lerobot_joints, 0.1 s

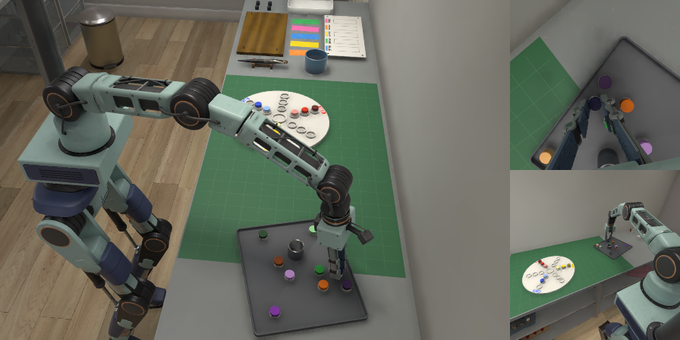R joints 16 73 -4 41 4 56 4, 727 -222 856, 15 -6 -99, -38 -93 0, 24. Torso joints 402. Base. Camera 585 -940 1867, -7 72 -69, 99 10 0
{"j1.pos": 16.1, "j2.pos": 73.5, "j3.pos": -3.9, "j4.pos": 41.1, "j5.pos": 3.5, "j6.pos": 56.4, "j7.pos": 3.6, "grip.pos": 18, "t1.pos": 401.8, "forward.pos": 0.0, "left.pos": 0.0, "turn_left.pos": 0.0}

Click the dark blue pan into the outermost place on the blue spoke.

{"j1.pos": 16.1, "j2.pos": 72.9, "j3.pos": -3.9, "j4.pos": 41.4, "j5.pos": 3.5, "j6.pos": 56.6, "j7.pos": 3.6, "grip.pos": 11, "t1.pos": 401.9, "forward.pos": 0.0, "left.pos": -0.1, "turn_left.pos": 0.0}
